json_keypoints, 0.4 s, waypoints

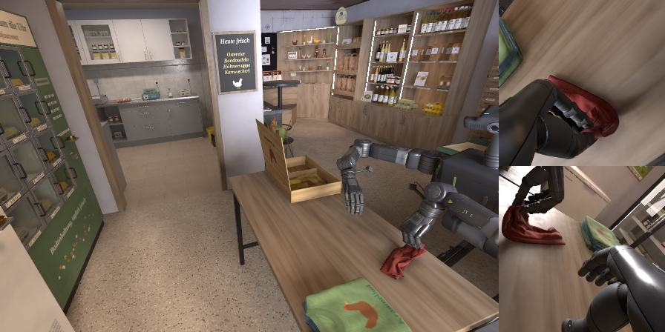R 500 -185 902, 12 29 -95, 35 88 31, 62, tips 15 8 124, 21 85 125, 4 85 125, -12 86 121, -28 88 109. L 407 25 873, -31 4 -95, -94 10 31, 0, tips 15 -36 125, 21 -51 126, 4 -51 126, -13 -47 122, -27 -49 109. Base. Camera 1169 528 1543, -23 -88 -42, -96 28 -6
{"right": {"points": [485.8, -219.7, 1016.4, 485.4, -221.5, 889.6, 514.3, -148.9, 915.1], "thumb": [14.7, 8.1, 124.3], "index": [20.9, 85.2, 125.3], "middle": [4.5, 85.3, 124.9], "ring": [-12.4, 85.7, 121.5], "little": [-27.8, 88.1, 109.5]}, "left": {"points": [444.9, 20.9, 986.7, 397.8, 26.3, 876.0, 416.9, 24.2, 869.6], "thumb": [14.9, -35.8, 125.2], "index": [21.3, -51.3, 125.9], "middle": [3.9, -50.8, 125.9], "ring": [-12.9, -47.2, 121.9], "little": [-27.2, -48.6, 109.3]}, "base": [0.0, 0.0, 0.000]}

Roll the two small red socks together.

{"right": {"points": [486.3, -219.4, 1016.8, 485.6, -221.1, 890.0, 514.9, -148.8, 915.4], "thumb": [15.1, 7.3, 124.2], "index": [21.0, 84.4, 125.5], "ring": [-12.3, 85.6, 122.0], "little": [-27.7, 88.3, 109.4]}, "left": {"points": [453.5, 21.2, 986.7, 402.0, 26.2, 878.0, 420.6, 24.5, 870.9], "thumb": [16.5, -54.2, 118.6], "index": [20.0, -40.4, 122.0], "middle": [4.4, -45.7, 123.3], "ring": [-12.9, -47.6, 121.6], "little": [-27.1, -48.5, 109.3]}, "base": [0.0, -0.1, 0.000]}
